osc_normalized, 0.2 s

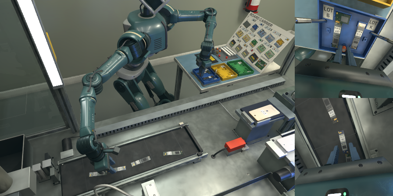R 214 -751 33, 27 20 -94, 59 -80 0, 32. L 389 93 18, 0 0 -100, 71 -70 0, 13. Base. Camera 555 -1099 894, -31 65 -69, 90 43 -1

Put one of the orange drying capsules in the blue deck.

[0.000, 0.000, 0.000, 0.000, 0.000, 0.000, 0.42, 0.003, -0.001, -0.034, 0.000, 0.000, 0.000, 0.85, 0.000, 0.000, 0.000]
